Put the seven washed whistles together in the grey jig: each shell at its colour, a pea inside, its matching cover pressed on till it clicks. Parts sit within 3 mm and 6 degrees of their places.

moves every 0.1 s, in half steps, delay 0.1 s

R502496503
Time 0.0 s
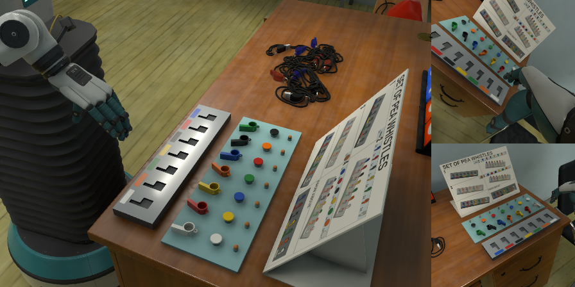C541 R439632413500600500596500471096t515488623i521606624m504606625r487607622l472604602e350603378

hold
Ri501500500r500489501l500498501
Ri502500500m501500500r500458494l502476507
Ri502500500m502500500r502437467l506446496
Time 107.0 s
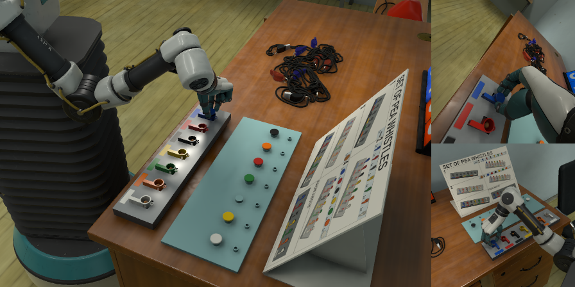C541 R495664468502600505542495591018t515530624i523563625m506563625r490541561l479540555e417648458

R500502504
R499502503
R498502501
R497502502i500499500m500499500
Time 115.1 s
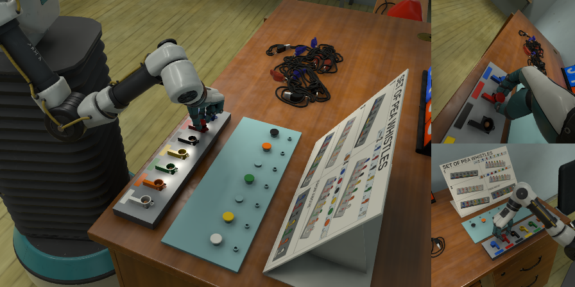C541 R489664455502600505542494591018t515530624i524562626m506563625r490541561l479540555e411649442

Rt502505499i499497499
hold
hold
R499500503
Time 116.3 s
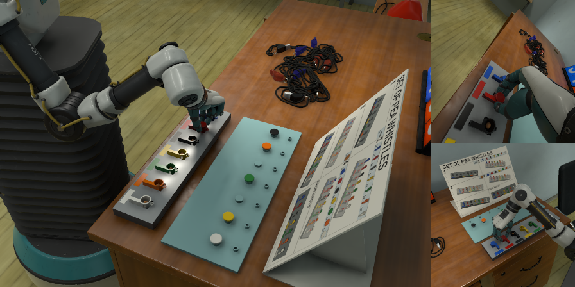C541 R490666456502600505542494591019t516529625i524563626m506563625r490541561l479540555e410650443

R498492501t500496500i500505500m500505500
R498480501t500496500
R500468504t500498500r500500502l500500502
R503468512503498498500m500501500r500499503l500499502
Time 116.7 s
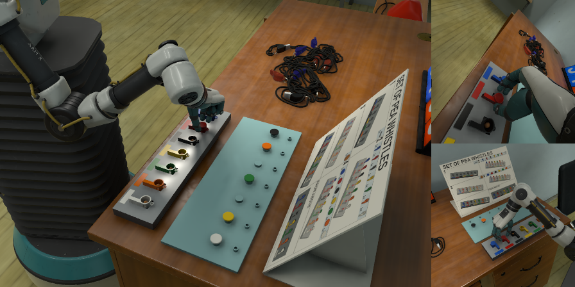C541 R490664455502600505542494591027t516525625i524568626m506567625r490541561l479540555e411649443

R506478522509498495500l500499503
R508490525510498494500r500500502l500500502
R507496524509500495500t499501500r500500502l500500502
R505498516506500499500
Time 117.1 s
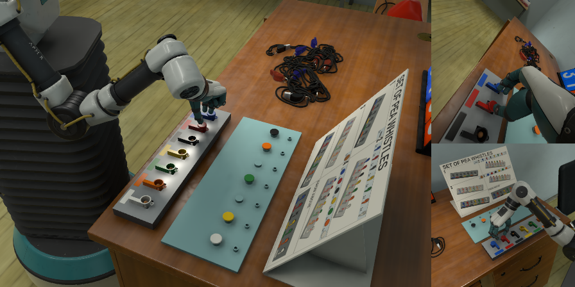C541 R491660459505599510541488591028t516525625i524568626m506568625r490540564l479539559e412649443

hold
R499498503
hold
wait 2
R498502501501500497500
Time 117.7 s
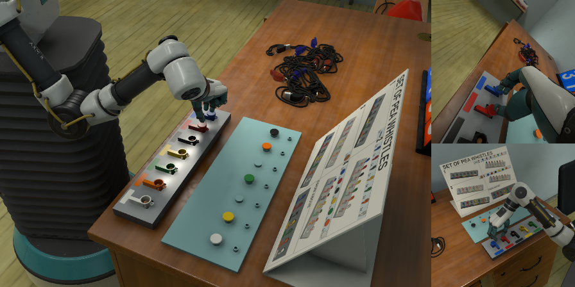C541 R492661461505599512541487590027t515526625i524568626m506568625r490540566l479539559e412649444

R497508502
R497512502
R499512503
R499514503
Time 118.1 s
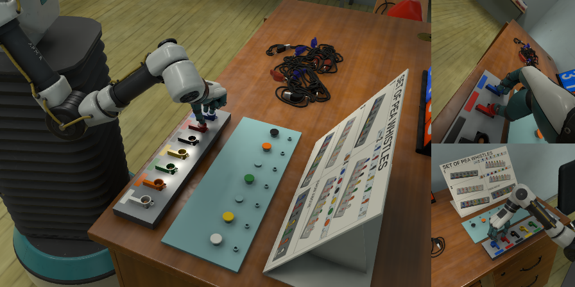C541 R492662461506599513541486590027t515526624i524568626m506568625r490540566l479539559e411650444

R499516503t500499500
R499516503
hold
Rt500497501
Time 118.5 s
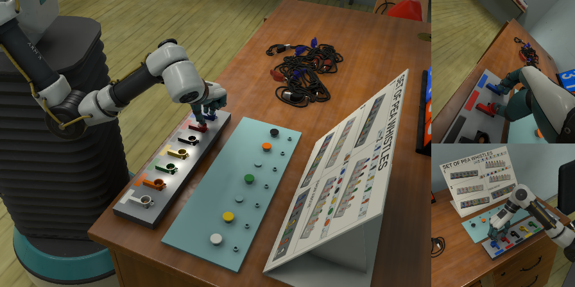C541 R492663460507599512541486590026t515527624i524568626m506568625r490540566l479539559e411649444

hold
hold
Rt499496501
hold
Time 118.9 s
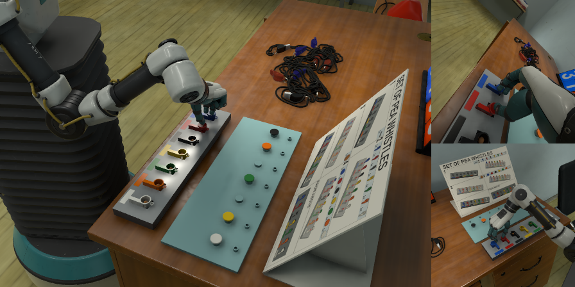C541 R492663460506599512541487590026t516527624i524568626m506568625r490540566l479539559e411649444

R498508504
R498494504t499496502
R507486500503504501500
R522488499500510500500t500496501
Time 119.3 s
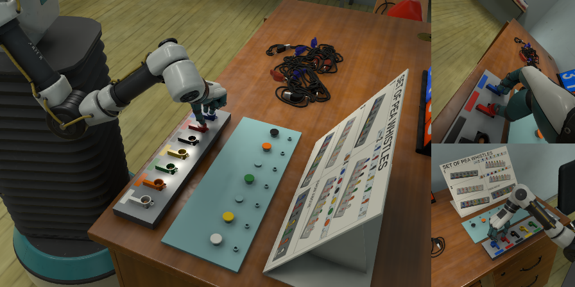C541 R492662461506599512541487590028t514524625i524568626m506568625r490540566l479539559e411650444

R542492496498516501500t500501500
R557496495497522502500t501502499
R576494491497526502500t501503499
R586496489497526502500
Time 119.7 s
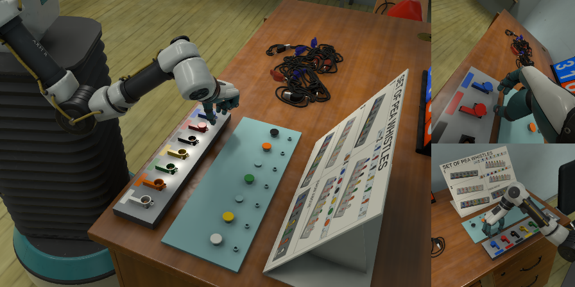C541 R501661459506599511552488585029t515524625i524568626m506568625r490540566l479539559e416647446

R593496490497526502500
R595496489497526502500
R595496489494526501500
R591496489494526501500
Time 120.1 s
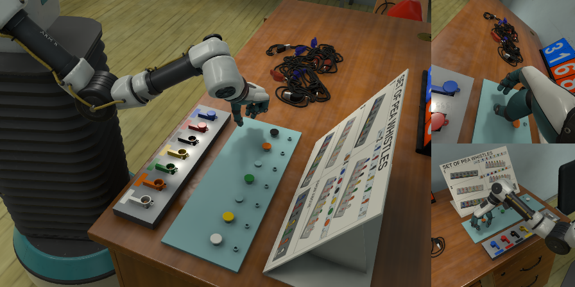C541 R520662456505600508567491574027t515526624i524568626m506568625r490540566l479539559e429639449

R578500491496526500500
R560508493496524500500
R540516497496520500500
R521514500497514499500
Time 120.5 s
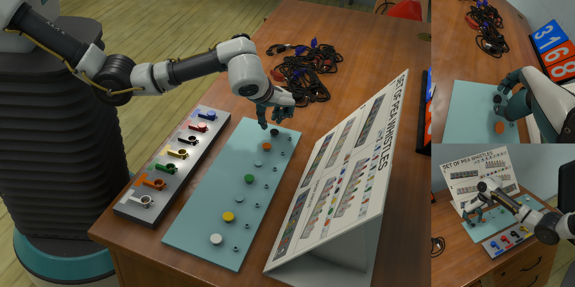C541 R535663454504600504578495562027t515526624i524568626m506568625r490540566l479539559e439629452

R507510500499508498500
R501504502499504498500
hold
hold
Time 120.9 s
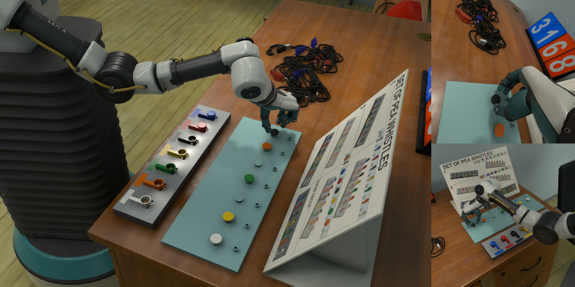C541 R537666454504600503581495558027t515526624i524568626m506568625r490540566l479539559e440628453

hold
R498504501500502500500
R498514501500504500500
R498518501500504500500
R499516503
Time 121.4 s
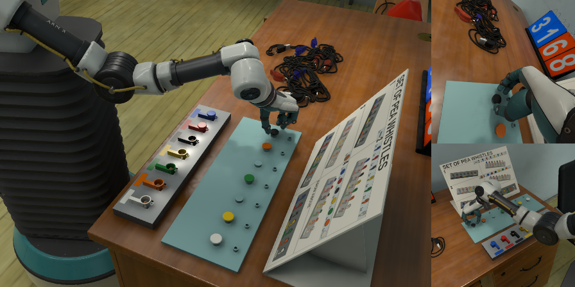C541 R537667454504600503582495557027t515526624i524568626m506568625r490540566l479539559e440629453

R499510503
R497506502t500505500i500493500m500495500
R497500502500498500500
R498498501500496500500i500493499m500495500
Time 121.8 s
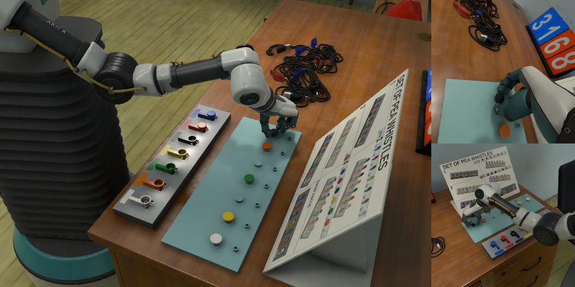C541 R537670454504600503583495556025t515526624i524567626m506567625r490540566l479539559e440629453

Rt499500500i499497499m500498500
R498496501t500504499i499496499m500498499r500500499l500500499
Rt501505498i499498499m500499499r500500497l500500498
R497494502t501506498i500497499m500499499l501500497
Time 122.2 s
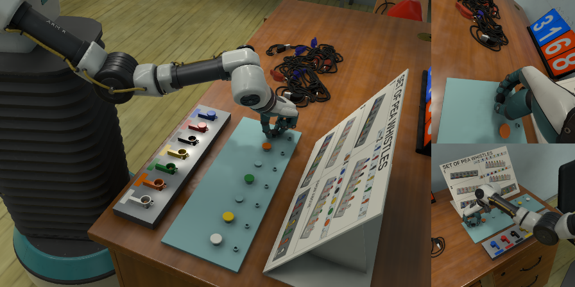C541 R537670454504600503582495558019t515528625i524562626m506563625r490540565l478539559e440629453

R497480502500498500500r500500497
R491466501500496500500t501505499r500501498l501501498
R472454496499488498500m500498500
R446458490500482500500
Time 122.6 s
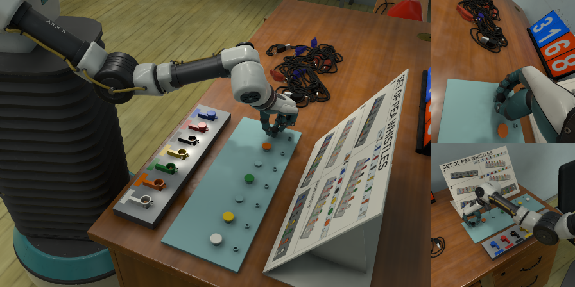C541 R537667454504600504581495559018t515529624i524562625m506563625r490540562l479539556e440629453

R422470485500478500500
R404482482500476500500
R393494479499474503500
R393496479501474502500
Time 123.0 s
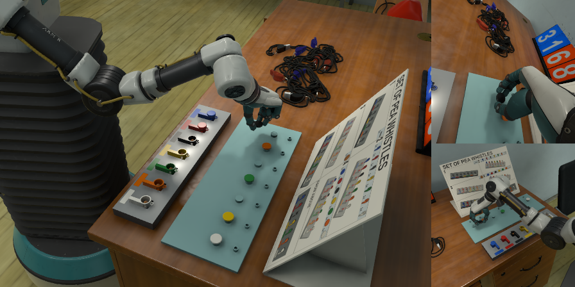C541 R523662451504600504572494569018t515529624i524562625m507563626r490541561l479540556e432637448

R394498481501476502500
R394498481501476502500
R397498481501476502500
R407498483501476502500
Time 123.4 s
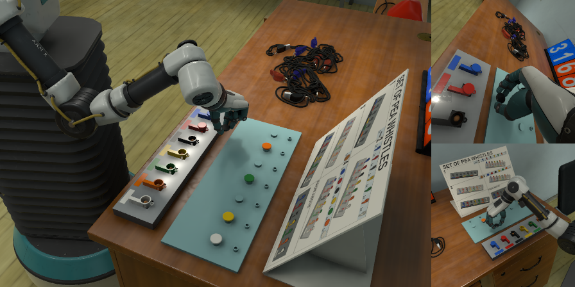C541 R502661446504600504559495580018t515529624i524562625m507563626r490541561l479540556e417645438

R423502487501476502500
R441506490501478502500
R462508494501484502500
R480508498501490502500
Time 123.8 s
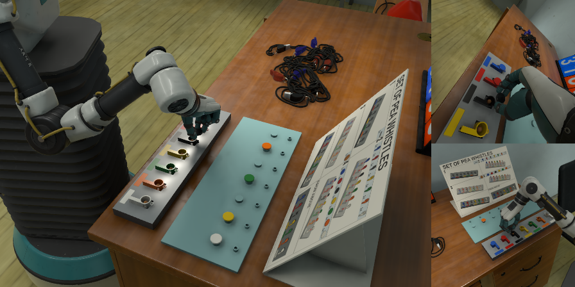C541 R486662443503600504546495589018t515529624i524562625m507563626r490541561l479540556e405647427

R491504501
R497502502
hold
R498498501
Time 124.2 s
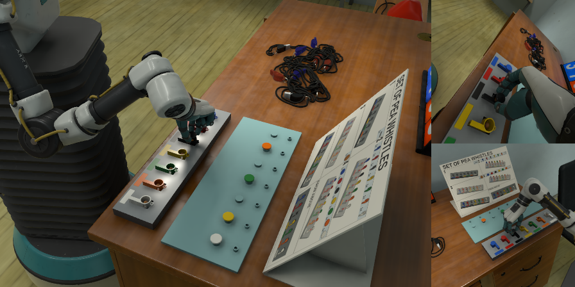C541 R483664443502600505542495591018t515529624i524562625m507563626r490541561l479540556e403647425

hold
hold
hold
R498500504
R498504504
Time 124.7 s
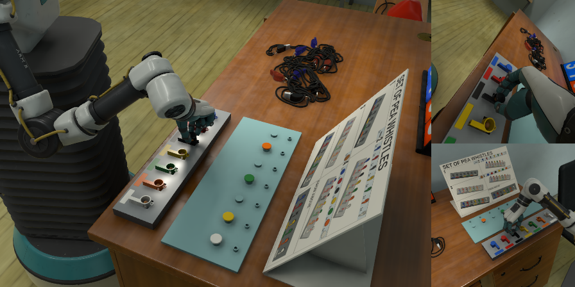C541 R483664443502600505542495591018t515529624i524562625m507563626r490541561l479540556e403647425

R498506504
R499504503
R499504503m500497499r500500499l500500499
R499502503t501503500i499498500m500498499
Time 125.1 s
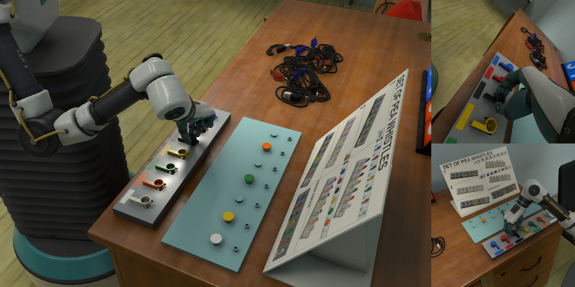C541 R483665443502600505542495591018t515529624i524562625m507563626r490541561l479540556e402648426

Rt500501500i500499500m500499500r499500500l501500500
Rt500499500i500501500m500502500r500500501l500500501
R498496501t500497499i500503499m500504500
R498492501t500496500i500504500m500505500
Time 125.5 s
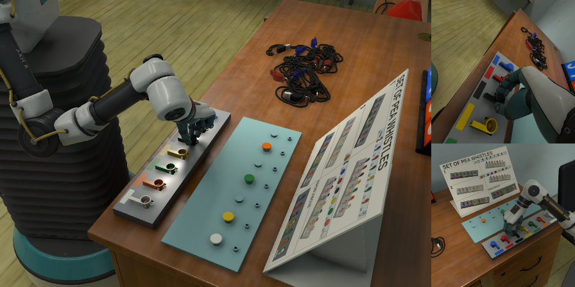C541 R483666443502600505542495591020t515528624i524562626m507564625r490541561l479540556e402648426

R498480501t500497500
R499468503t500499500i500504500m500503500r500500502l500500501
R503468512503500498500m500501500l500500502
R509478523509498495500
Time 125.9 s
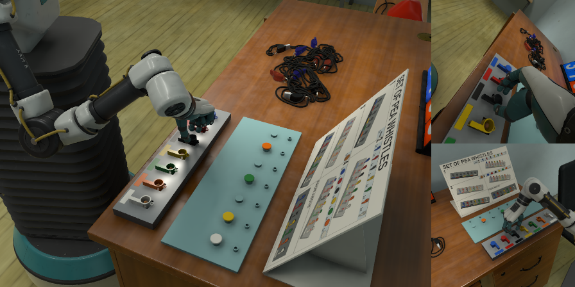C541 R483662443502600505542494591027t515525624i524567625m507568625r490541563l478540556e403647425

R511490526510498494500r500500502
R509496523510500494500l500500501
R504498514t500500501i499500500
Rr500499501
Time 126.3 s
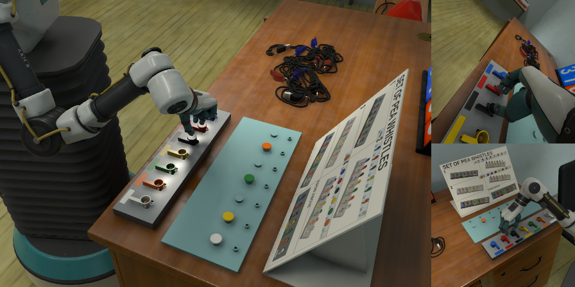C541 R486661448505599512541487590028t515525624i524568625m507568625r490541565l478540558e404647426

R499496503l500499501
R499496503l501499501
hold
hold
R499502503
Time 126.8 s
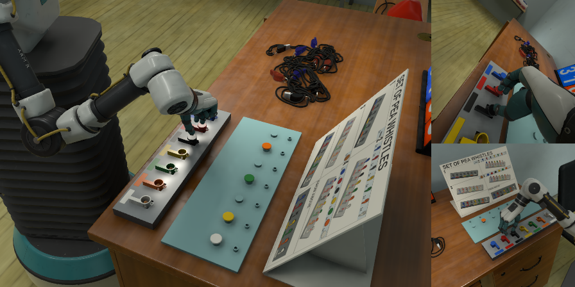C541 R486661448506599512541486590028t515525625i523568625m507568625r490540566l479539559e404648426

R499508503
R499512503
R498514501
R498514501
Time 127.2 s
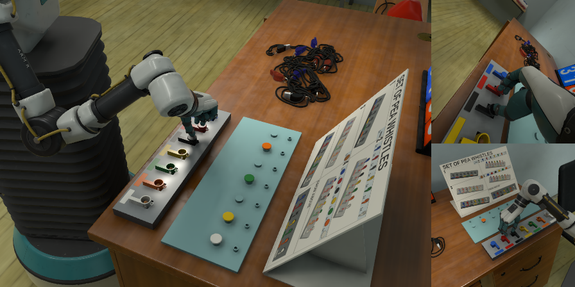C541 R486662448506599512541486590027t515526625i523568625m507568625r490540566l479539559e404648427

R498518501
Rt499498500
hold
R499514503503500501500t499497500
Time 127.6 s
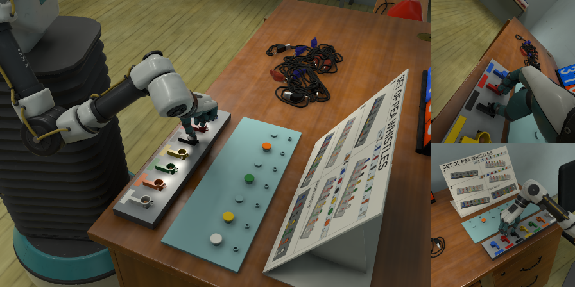C541 R486663448506599511541487590026t515527624i523568625m507568625r490540566l479539559e404648427

Rt499496501
R499514503
R499506503
R499494503t499496502
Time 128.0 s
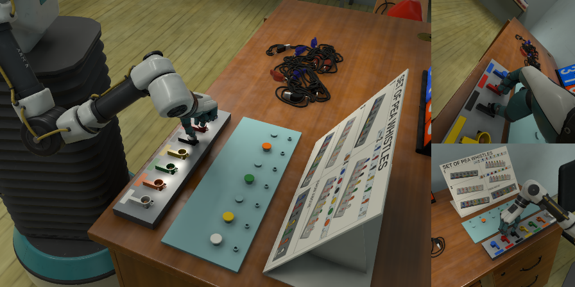C541 R486663448506599512541487590026t515527623i523568625m507568625r490540566l479539559e404648427

R501486495501502502500
R505488481500508500500t500496501
R510492462500512500500t501500500
R515496443498516501500t501502499
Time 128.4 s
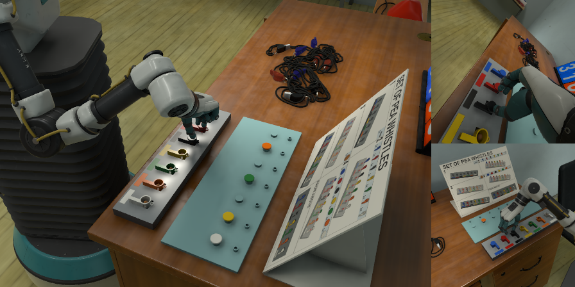C541 R487661445505599512544487589031t514523625i523568625m507568625r490540566l479539559e404647425

R521496425497518502500
R525496416497520502500
R527496408498520501500
R528496405498520501500
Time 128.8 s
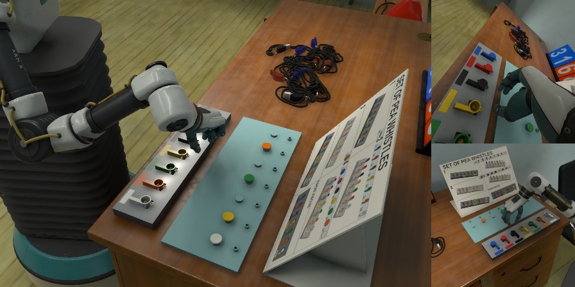C541 R491661430505599510555489583028t515525624i523568625m507568625r490540566l479539559e403642415

R528496405496520500500
R526496406496518500500
R528496405497518502500
R528496405497520502500
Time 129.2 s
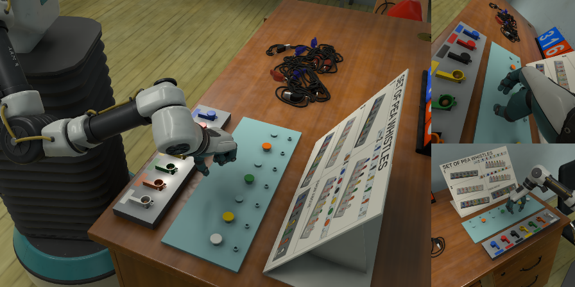C541 R497661410505600507566491575028t515525624i523568625m507568625r490540566l479539559e406635406

R526496409497520502500
R525498411496520500500
R521502425496518500500
R517510442497518502500
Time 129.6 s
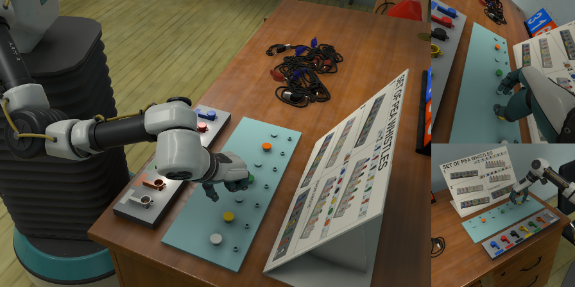C541 R503662391504600505575493565028t515525624i523568625m507568625r490540566l479539559e411628402

R509514464497514502500
R503516482497510499500
R500510493497506499500
hold
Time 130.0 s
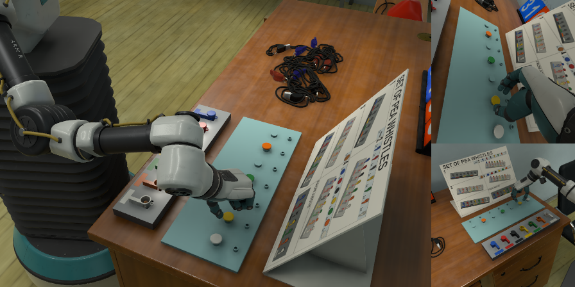C541 R505665384504600504581495559028t515525624i523568625m507568625r490540566l479539559e415626402

hold
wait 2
R498496504
R499496505
hold
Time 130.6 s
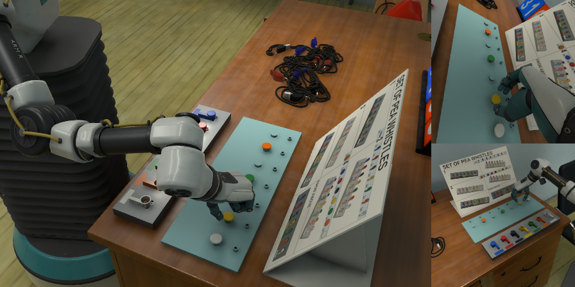C541 R505666383504600503581495558028t515525624i523568625m507568625r490540566l479539559e415626402

hold
hold
R497506502500502500500
R497514502500504500500
R497518502500504500500
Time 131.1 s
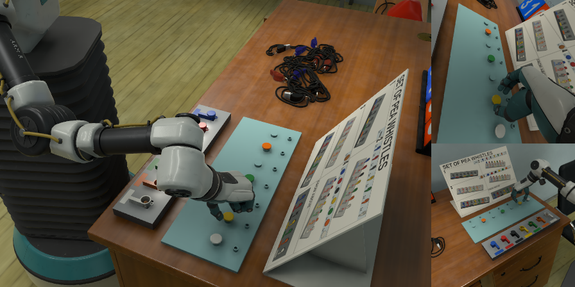C541 R505667384504600503582495557028t515525624i523568625m507568625r490540566l479539559e415626402

R498514501
R498510501
Rt500505500i500496500m500495500
R497498502500498500500
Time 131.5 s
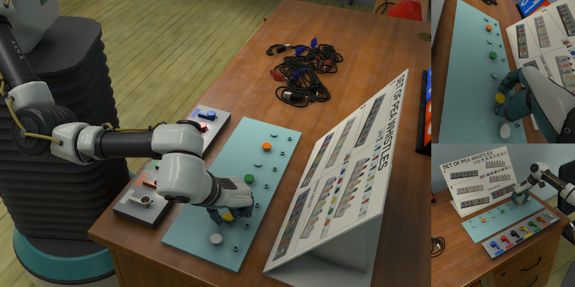C541 R505670384504600503583495556028t515525624i523568625m507568625r490540566l479539559e414627403

R497496502500496500500i500496500m500495500
Rt500504500i500496500m500495500
Rt500499500i500496500m500499500
R499496503t500503499i500499500m500498499
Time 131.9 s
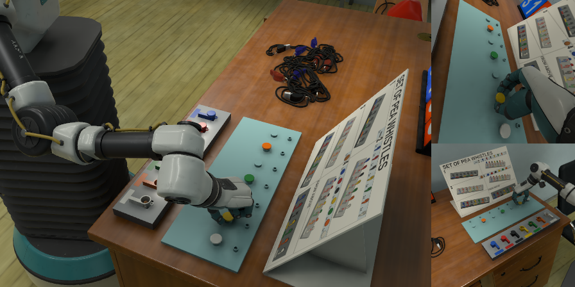C541 R505670384504600503582495558019t515529625i523563625m507563626r490540566l479539559e415627403

R499494503t500505499r500501498l500500498
R498482504500498500500t500507499m500497499r500500497
R495466507499496498500i500498499l500500497
R485456525499488498500t500505499r499500497
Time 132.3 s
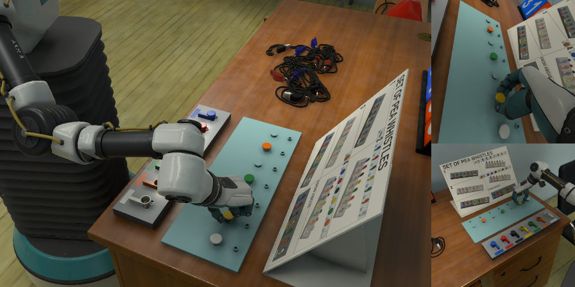C541 R505669384504600503581495558018t515530624i524564626m507563626r491540564l479539558e415627403

R472456547500480500500l500501498
R459468568500478500500r500501498
R451482582500476500500
R445494592501476502500
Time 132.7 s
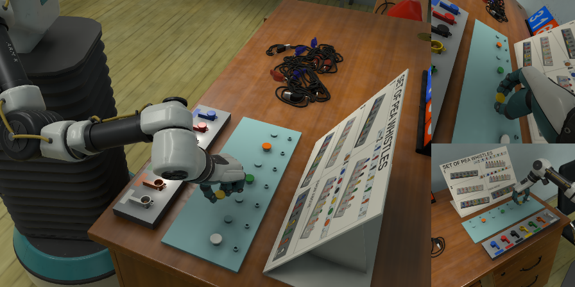C541 R499662394504600503573495568018t515530625i524563625m507563626r490541561l478540555e409628401

R448496593503476501500
R448496593503476501500
R447498591501476502500
R447498588500476500500
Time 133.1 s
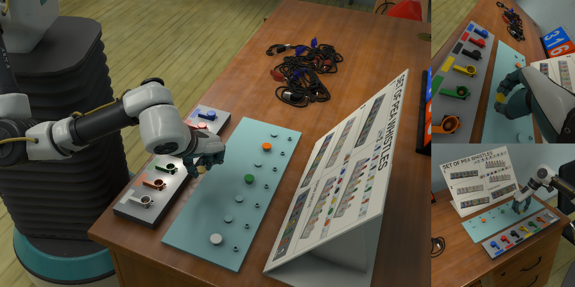C541 R488661412503600504561495579018t515530625i524563625m507563626r490541561l479540555e400633401

R453498583500476500500
R461500569501478502500
R470504552501480502500
R481508532502484499500
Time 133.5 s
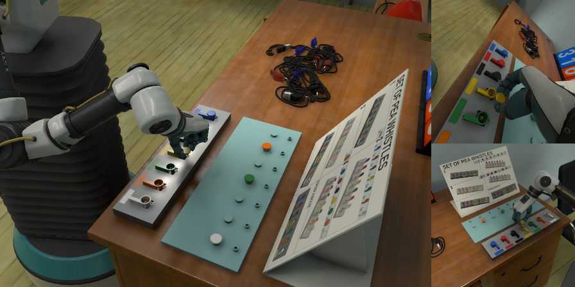C541 R480662427502600504547495588018t515530625i524563625m507563626r490541561l479540555e395638405

R489508518502490499500
R495506507
R498502504501498502500
hold
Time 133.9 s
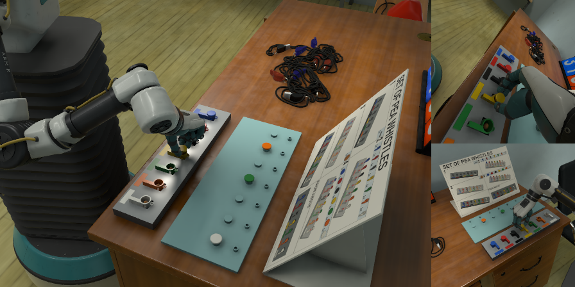C541 R478664430502600505542495591018t515530625i524563625m507563626r490541561l479540555e394640408

R499496503
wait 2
R499498503
R498500501
R498502501
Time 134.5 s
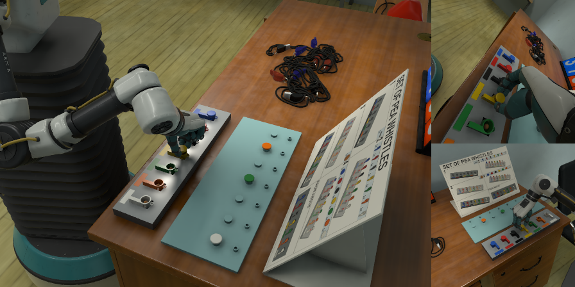C541 R478664430502600505541494591018t515530625i524563625m507563626r490541561l479540555e394641408

R498502501
R499502503
R499502503t501504499i500499500
Rt500501500m500499500
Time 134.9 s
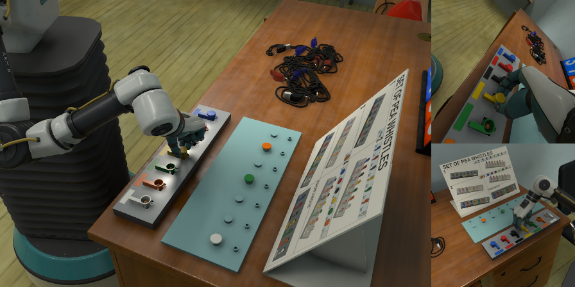C541 R478665430502600505541495591018t515530625i524563625m507563626r490541561l479540555e394641409

R497496502t500499500i500501500m500501500
Rt500497500i500503500m500504500
R498492501t500496500i500505500m500505500
R499480503
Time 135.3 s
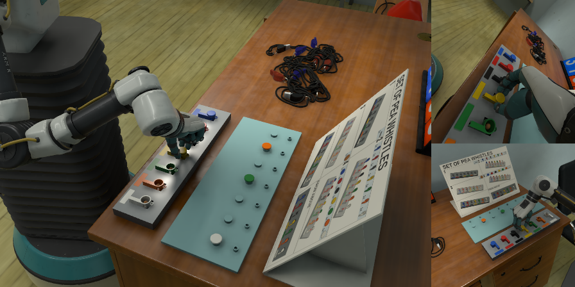C541 R478665430502600505542495591022t515527625i524565625m507565626r490541561l479540555e394641408

R500470504i500502500m500503500r500500502l500500502
R504472511502500496500r500499503
R508480521509500495500m500500499r500499504
R509488527510500494500r500500502l500500502
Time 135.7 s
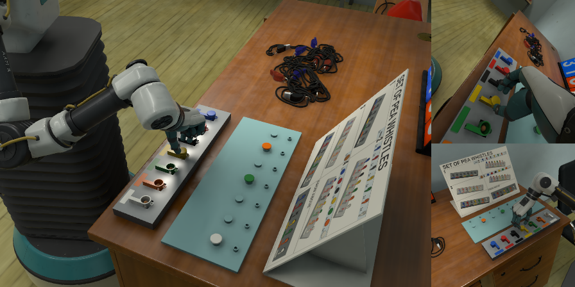C541 R479661432503600506541493591028t515525625i524568625m507569626r490540563l478540557e395640407

R510494524509500495500r500500502
R505498516505500497500
Rl501499501
hold
